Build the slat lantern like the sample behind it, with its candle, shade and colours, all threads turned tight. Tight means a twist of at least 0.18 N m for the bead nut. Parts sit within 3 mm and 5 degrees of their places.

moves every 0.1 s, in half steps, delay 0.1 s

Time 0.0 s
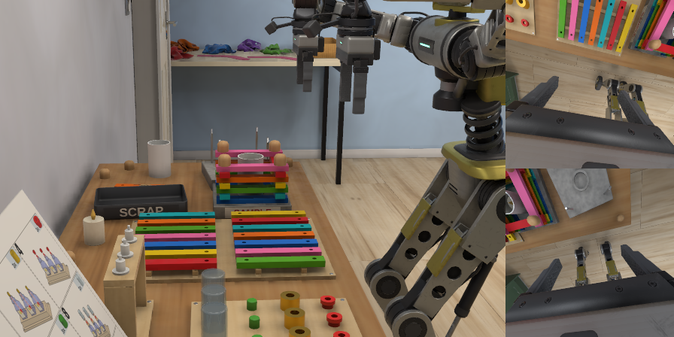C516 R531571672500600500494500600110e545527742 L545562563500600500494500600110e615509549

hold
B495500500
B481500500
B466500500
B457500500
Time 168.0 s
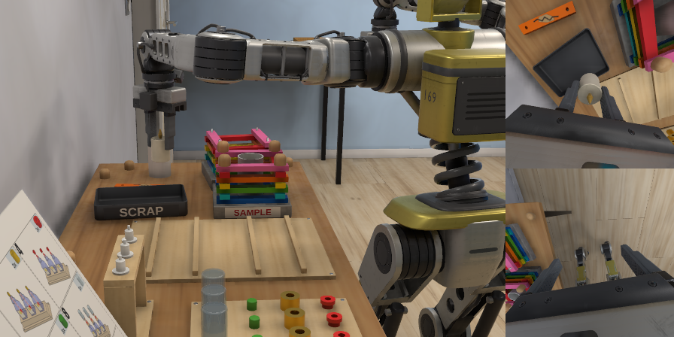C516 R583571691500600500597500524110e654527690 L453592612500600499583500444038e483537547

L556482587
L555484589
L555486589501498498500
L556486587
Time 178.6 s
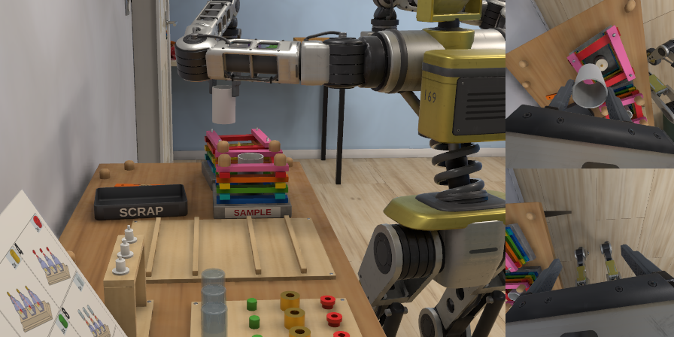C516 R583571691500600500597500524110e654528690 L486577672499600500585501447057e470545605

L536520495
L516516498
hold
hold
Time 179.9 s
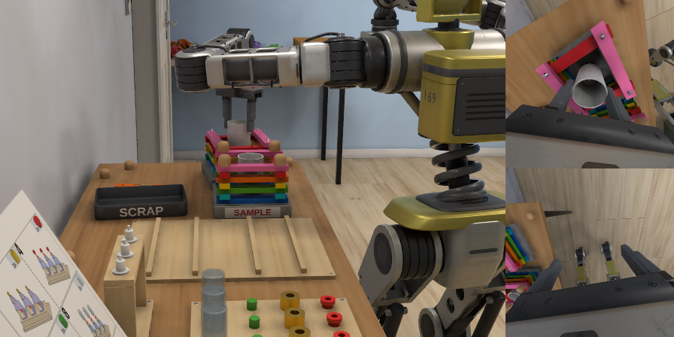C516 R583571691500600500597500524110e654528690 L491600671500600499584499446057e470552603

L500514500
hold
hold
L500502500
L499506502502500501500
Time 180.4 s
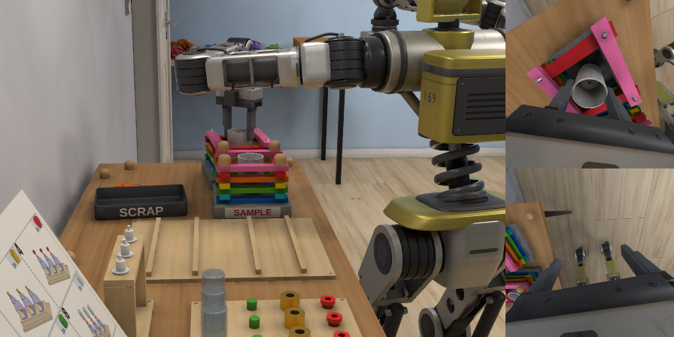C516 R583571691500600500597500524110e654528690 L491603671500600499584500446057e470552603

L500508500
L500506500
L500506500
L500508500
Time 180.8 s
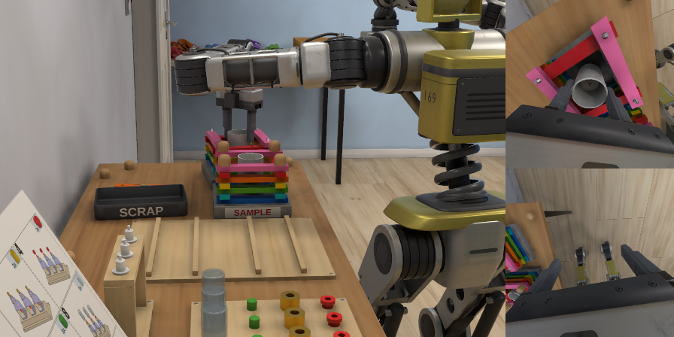C516 R583571691500600500597500524110e654528690 L491604671500600500584500446057e470553602

hold
hold
L499500497
L499492497
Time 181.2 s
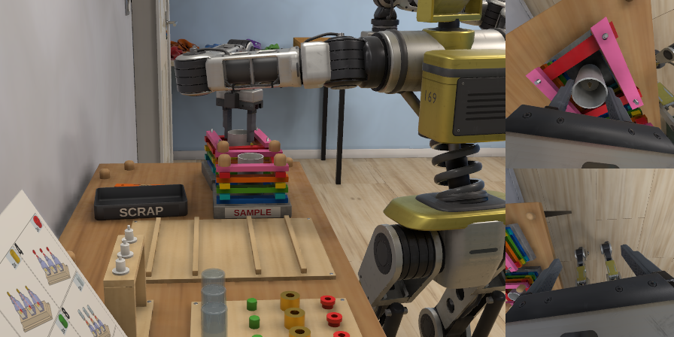C516 R583571691500600500597500524110e654528690 L491605671500600500584500446057e470553602

L500488500
hold
hold
hold
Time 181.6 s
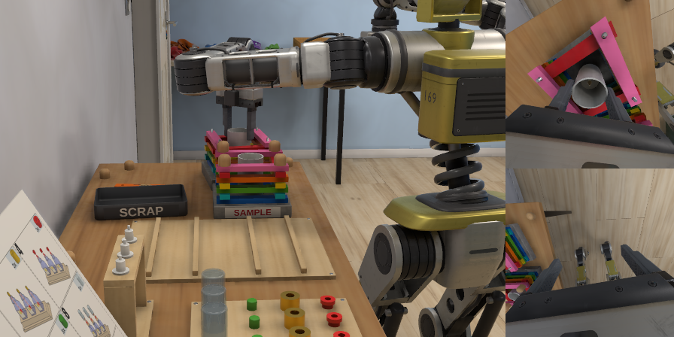C516 R583571691500600500597500524110e654528690 L491603671500600500584500446057e470552602

L500504500
L500508500
L500508500
L500506500
L500508500
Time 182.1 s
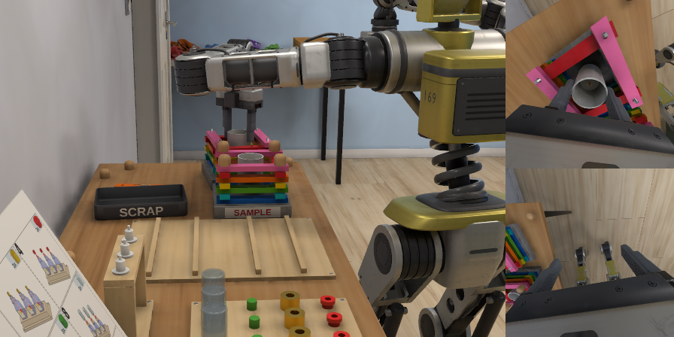C516 R583571691500600500597500524110e654528690 L491604671500600500584500446057e470553602

L500508500
hold
hold
hold
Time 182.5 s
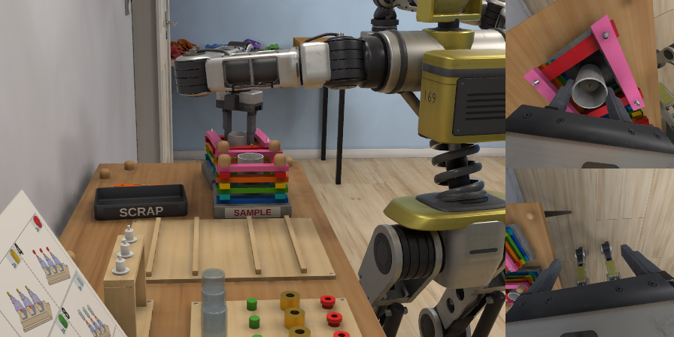C516 R583571691500600500597500524110e654528690 L491606671500600500584500446057e470553602

L500502500
L500504500501500498500
L500504500
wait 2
L500502500500500500509
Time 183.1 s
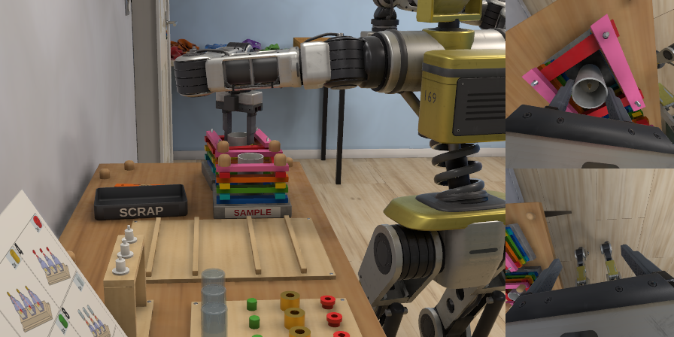C516 R583571691500600500597500524110e654528690 L491606671500600500584500446057e470553602

hold
hold
hold
L500488500
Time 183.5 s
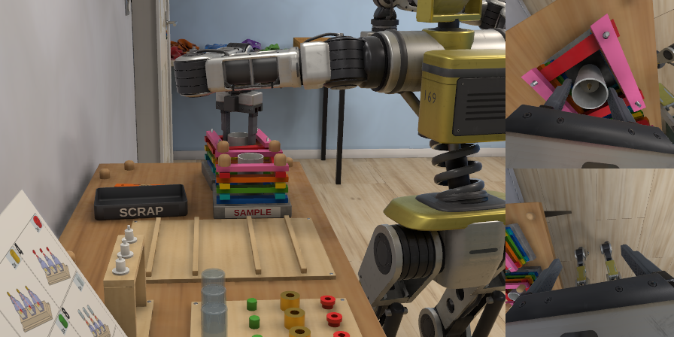C516 R583571691500600500597500524110e654528690 L491606671500600500584500446066e470553602

L500468500
L501456503
L505456504500496500500
L517462517500490500500e504486527
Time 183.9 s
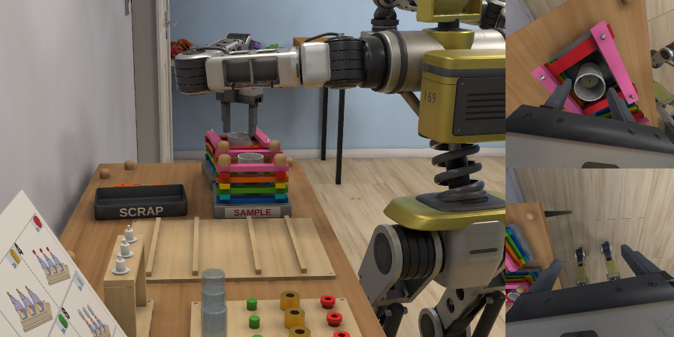C516 R583571691500600500597500524110e654528690 L491598672500600501585500447066e470551603

L536466534500484500500
L554474549500478500500
L565484563500474500500
L571496569499472502476
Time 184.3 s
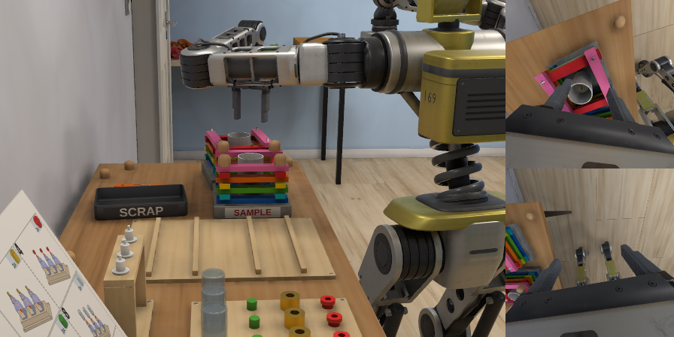C516 R583571691500600500597500524110e654528690 L502593682500600501592500461066e473551616

L573510570499472502500
L571526565500472500500
L563542559501474498500
L552560549501474498500
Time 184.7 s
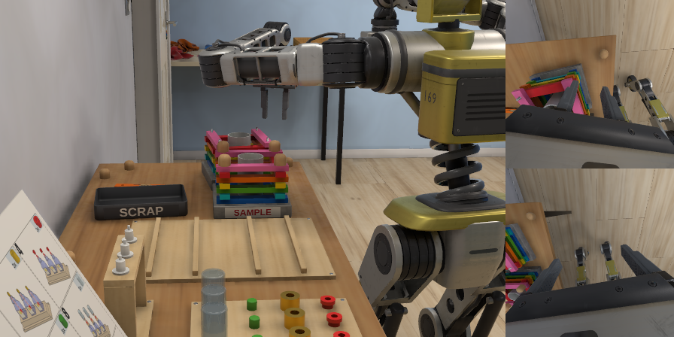C516 R583571691500600500597500524110e654528690 L517598696500600500598500481042e483554633

L541574538500474500500
L528576526500476500500e525526523
L516570515502482501500
L506554507502488501500
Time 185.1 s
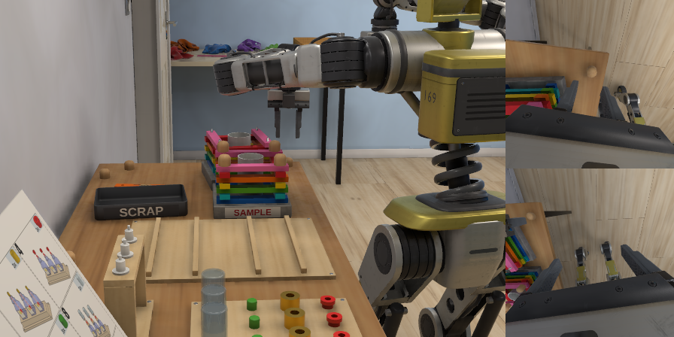C516 R583571691500600500597500524110e654527690 L524613702500600500600500499042e489560639

L504536501
L502518501
hold
hold
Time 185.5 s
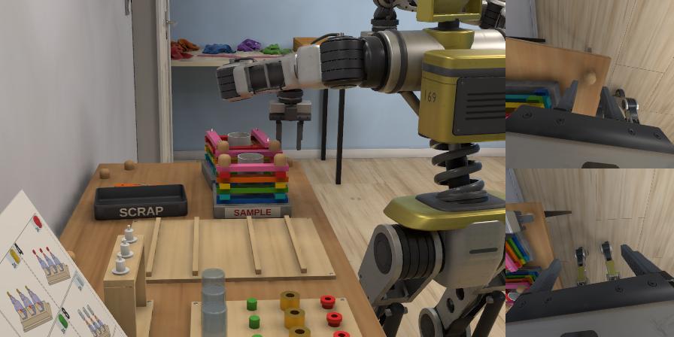C516 R583571691500600500597500524110e654527690 L524619702500600500600500501042e490562639

hold
L498514506
L496528509
L499536508
L499536504
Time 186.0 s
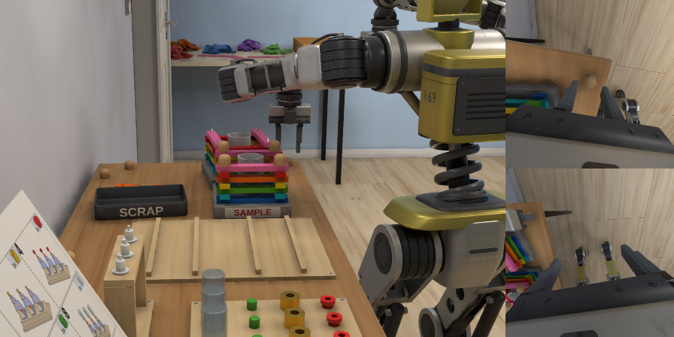C516 R583571691500600500597500524110e654527690 L524623704500600500600500501042e491564640

L500534500
L501530498
hold
L500504500
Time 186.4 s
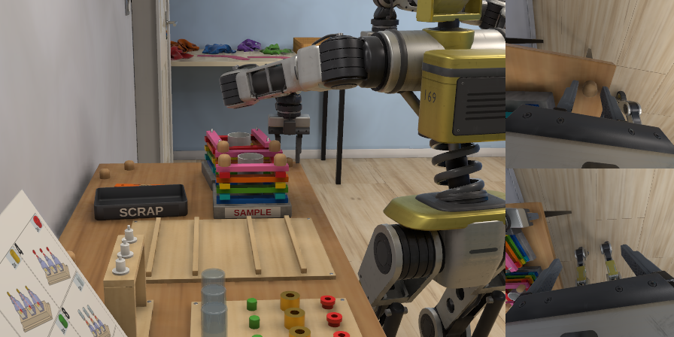C516 R583571691500600500597500524110e654527690 L524629704500600500600500501042e492567640

L499500502501500498460
L500500500501500498460
L498500499500500500474
hold
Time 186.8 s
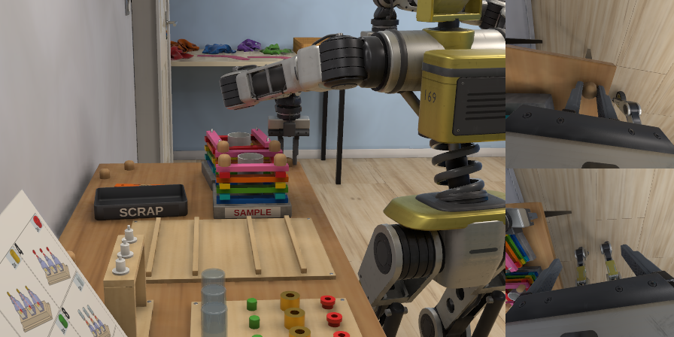C516 R583571691500600500597500524110e654527690 L524630704501600500600499501026e492567639

L500500500
hold
hold
L500478500
L500456500
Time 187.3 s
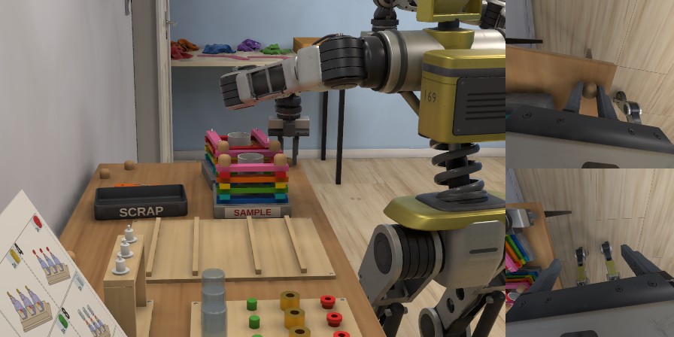C516 R583571691500600500597500524110e654527690 L524629704500600500600500501026e492567639

L500436500500494500500
L498426499500488500500
L491430494500478500500
L484444487498468499500e484472491
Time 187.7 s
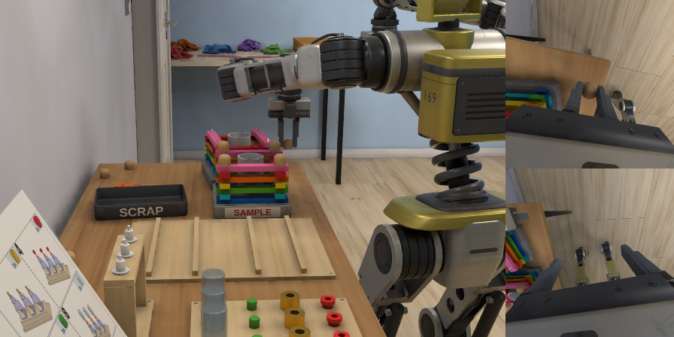C516 R583571691500600500597500524110e654527690 L523615704500600501600500507026e490562640

L476450484498464499500
L472452483500466500500
L471456480500466500500
L470458479500464500500
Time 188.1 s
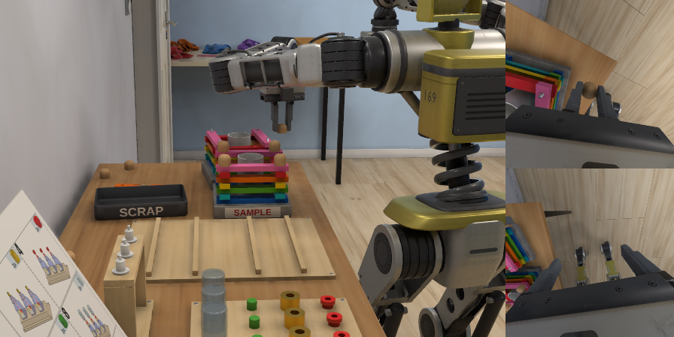C516 R583571691500600500597500524110e654527690 L518604700500600500594500533026e486557637

L468460477500464500500
L467460476500466500500
L465462475498466499500
L465464475498466499500
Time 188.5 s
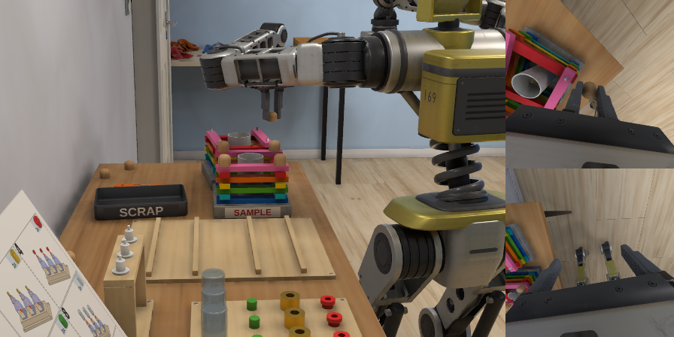C516 R583571691500600500597500524110e654527690 L510594694500600500580499559026e481553630

L466470478500468500500
L470476479499474502500
L476486484499484502500
L481494488500494500500
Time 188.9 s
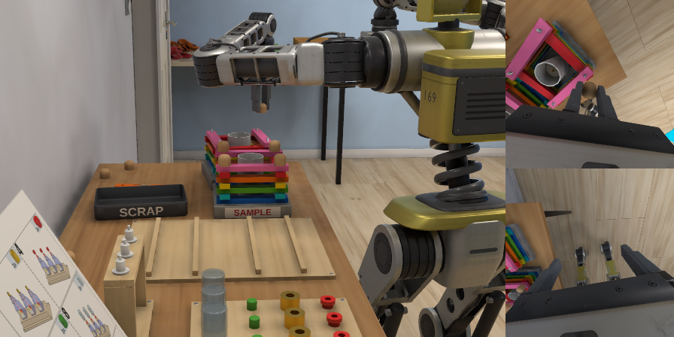C516 R583571691500600500597500524110e654527690 L504589690500600500568500573026e478552626

L490498494
hold
hold
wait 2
L499522502
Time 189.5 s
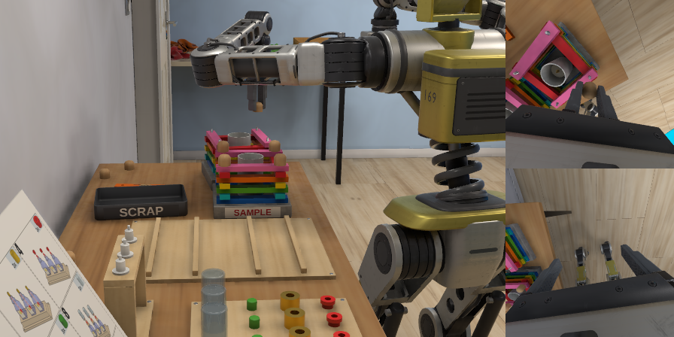C516 R583571691500600500597500524110e654527690 L502588689500600500567500574026e477551624

L497542503
L497546501
L500536500e498504495
L500524500e499502497
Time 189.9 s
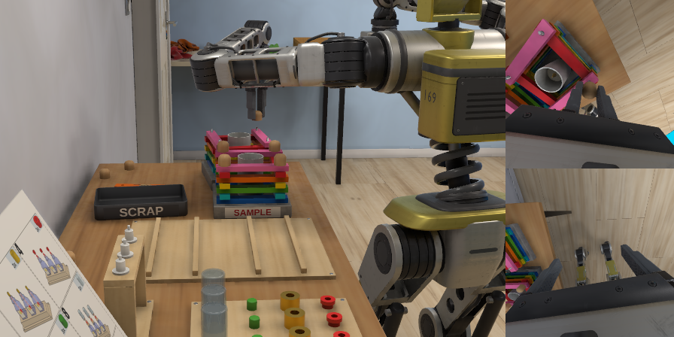C516 R583571691500600500597500524110e654527690 L502595689500600500567500574026e477554623

L500514500
L500514500
L500512500
hold
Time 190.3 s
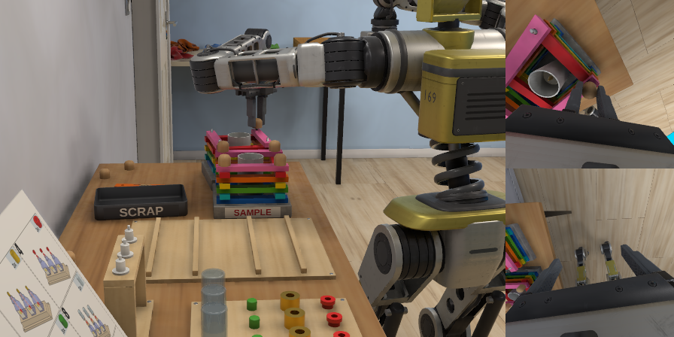C516 R583571691500600500597500524110e654527690 L502600689500600500567500574026e477555622

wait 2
L500502500
L500502500500524500500
L502502501500568500500
L502502501500598500500
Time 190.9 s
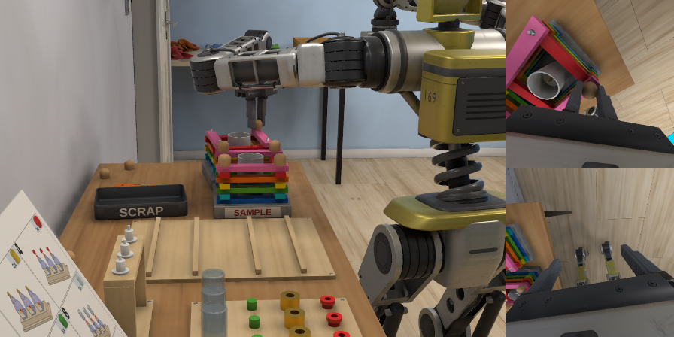C516 R583571691500600500597500524110e654528690 L502600689500600500572500569026e477555622

L502502501500608500500
L502502501500610500500e499490502
L502502501500610500500
L502502501500610500500
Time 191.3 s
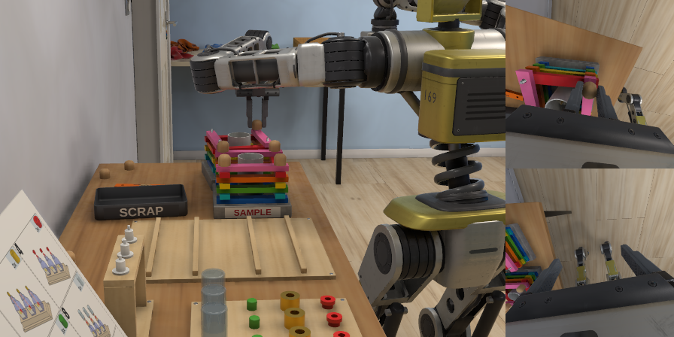C516 R583571691500600500597500524110e654528690 L502600689500600500600500499026e477554623

L500502500500610500500
L501502498500610500500
L501502498500610500500
L501502498500610500500
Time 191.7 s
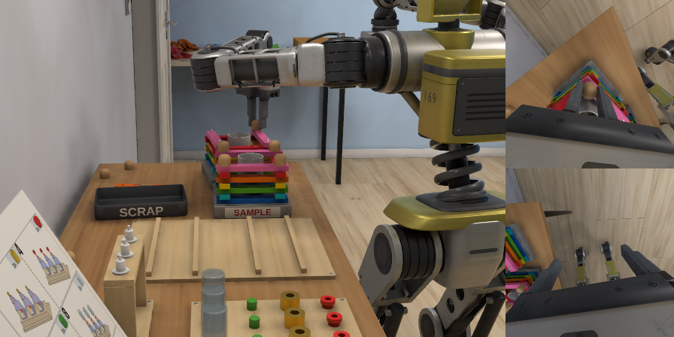C516 R583571691500600500597500524110e654528690 L503600689500600500567500426026e477554623

L501502498500610500500e498490499
L499502497500610500500
L498502499500610500500
L498502499500610500500
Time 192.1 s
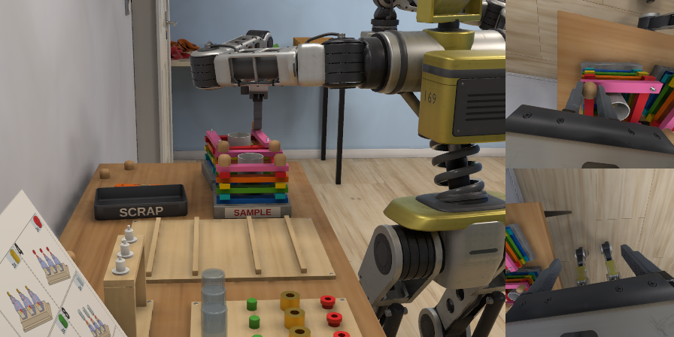C516 R583571691500600500597500524110e654528690 L503600689500600500481500402026e476552622

L498502499500610500500
L498502499500608500500
L498502499500608500500e498496495
L498502499500610500500
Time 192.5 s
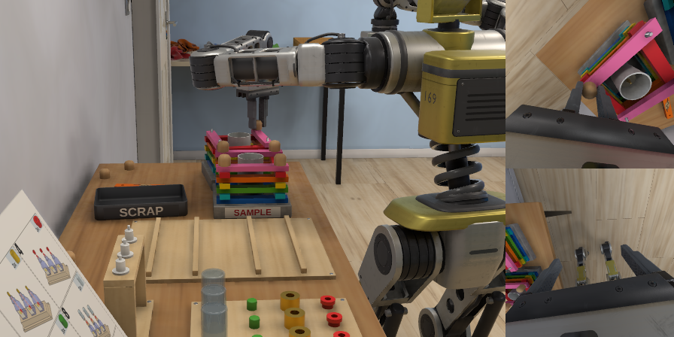C516 R583571691500600500597500524110e654527690 L502600689500600500415500447026e476552622

L497502501500610500500
L497502501500586500500
L499502502500542500500
hold
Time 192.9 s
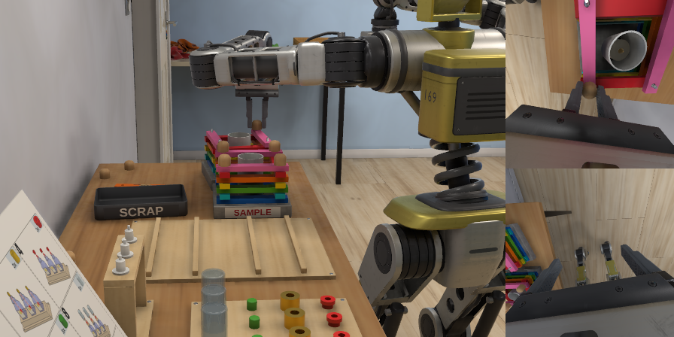C516 R583571691500600500597500524110e654527690 L502600688500600500400500510026e476552622

hold
L500502500500500500510
hold
hold
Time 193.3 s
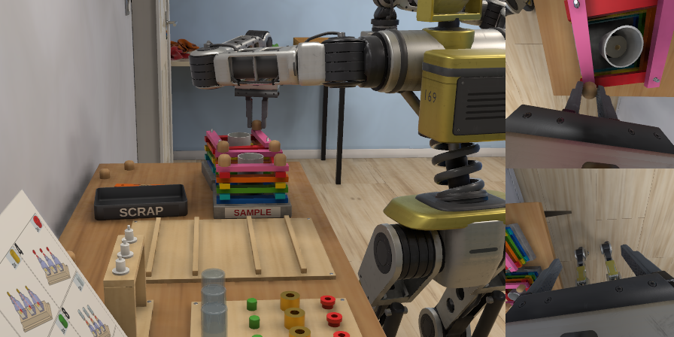C516 R583571691500600500597500524110e654527690 L502601688500600500401500515036e476552622

hold
L500500500500492500500
L499500502500454500500e499496497
L499500502500414500500
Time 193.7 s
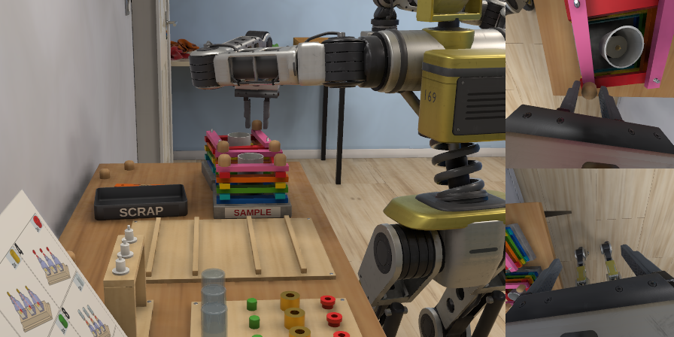C516 R583571691500600500597500524110e654527690 L502601688500600500400500508036e476552622

L500500500500396500500
L500500500500392500500
L500498500500392500500
L502500501500392500500e499494502
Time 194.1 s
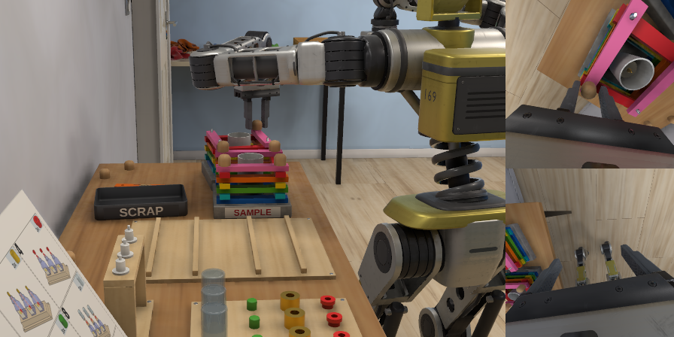C516 R583571691500600500597500524110e654527690 L502601689500600500417500444036e476553622

L500500500500392500500
L500498500500392500500
L500500500500392500500
L500500500500392500500
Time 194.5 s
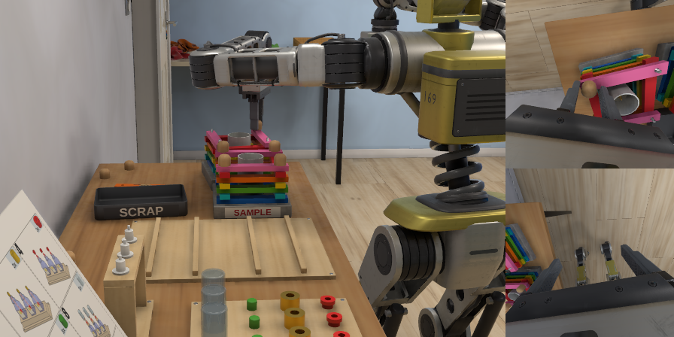C516 R583571691500600500597500524110e654528690 L502600689500600500493500400036e476553622

L500500500500392500500
L500500500500392500500
L499500502500392500500
L500500500500392500500e501496503
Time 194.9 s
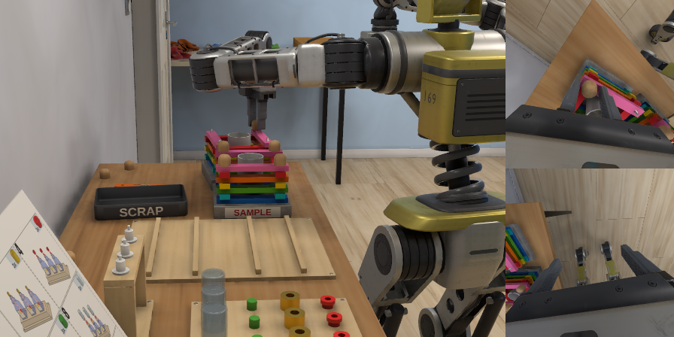C516 R583571691500600500597500524110e654528690 L502600689500600500568500427036e476554622

L500500500500392500500
L500500500500392500500
L500502500498392499500
L502500501500392500500
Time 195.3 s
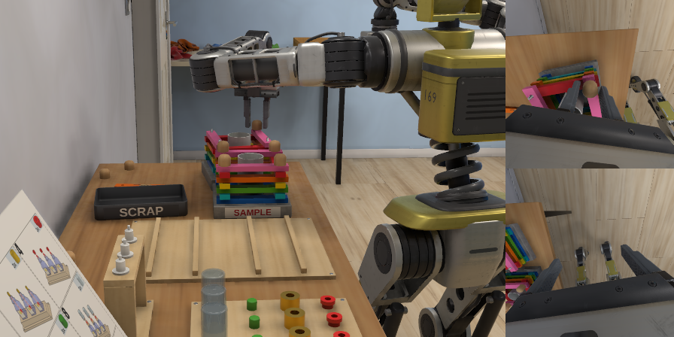C516 R583571691500600500597500524110e654527690 L502600689500600500599500489036e476554622

L500498500500392500500
L500500500500392500500e500500500
L499500502500392500500
L500500500500392500500
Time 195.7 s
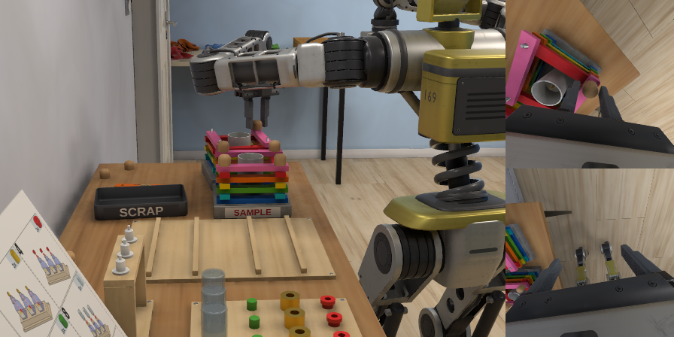C516 R583571691500600500597500524110e654527690 L502601689500600500569500572036e477555622

L500500500500392500500
L500500500500392500500e500500500
L502500501500392500500
L500498500502392501500
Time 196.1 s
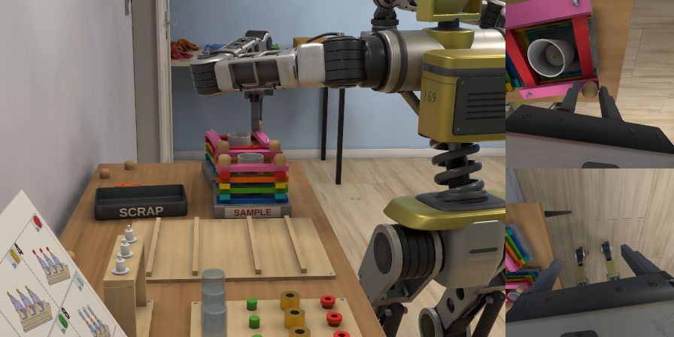C516 R583571691500600500597500524110e654527690 L502600689500600499495501600036e477556622

L500500500502392501500
L500500500500400500500
L502500501500438500500
L500500500500476500500
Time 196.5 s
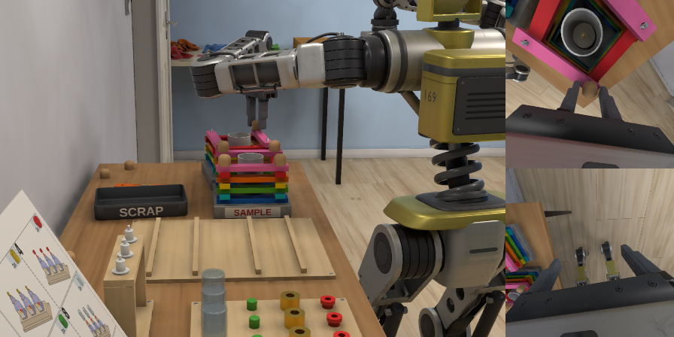C516 R583571691500600500597500524110e654527690 L502600689500600500429500570036e477557622

Le498492499
L500500500500500500464
hold
L500500500
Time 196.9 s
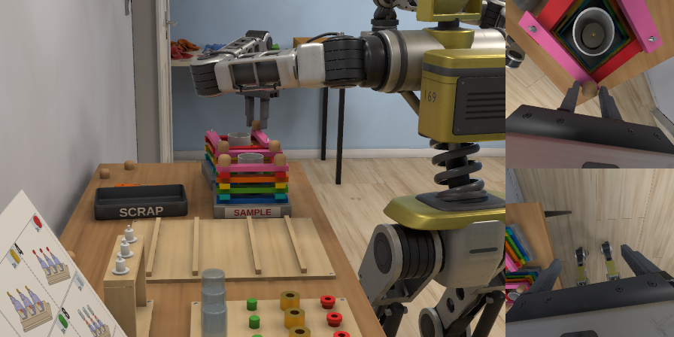C516 R583571691500600500597500524110e654527690 L502600689500600500425500567034e477556622

hold
L500500500500508500500
L500500500500546500500
L500500500500586500500
